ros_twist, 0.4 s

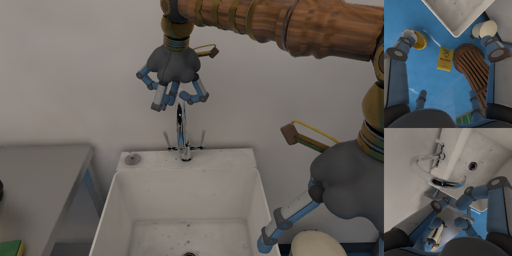R 870 -467 1236, 17 -21 -96, 37 92 -14, 15, tips 0 -1 179, 34 0 132, 0 34 132, -34 0 132. L 588 -20 1255, 0 0 -100, 0 -100 0, 195, tips 0 110 179, 110 0 179, 0 -110 179, -110 0 179. Camera 788 209 1641, 3 -80 -60, -100 -1 -4

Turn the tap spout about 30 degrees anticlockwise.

right_twist: {linear: {x: -0.044, y: 0.035, z: 0.190}, angular: {x: 0.00, y: 0.00, z: 0.00}}
right_gripper: {position: 0.015}
right_thumb: {thumb_x: 0.000, thumb_y: 0.000, thumb_z: 0.000}
right_index: {index_x: 0.000, index_y: 0.000, index_z: 0.000}
right_middle: {middle_x: 0.000, middle_y: 0.000, middle_z: 0.000}
right_ring: {ring_x: 0.000, ring_y: 0.000, ring_z: 0.000}
left_twist: {linear: {x: -0.001, y: 0.001, z: 0.000}, angular: {x: 0.00, y: 0.00, z: 0.00}}
left_gripper: {position: 0.195}
left_thumb: {thumb_x: 0.000, thumb_y: 0.000, thumb_z: 0.000}
left_index: {index_x: 0.000, index_y: 0.000, index_z: 0.000}
left_middle: {middle_x: 0.000, middle_y: 0.000, middle_z: 0.000}
left_ring: {ring_x: 0.000, ring_y: 0.000, ring_z: 0.000}
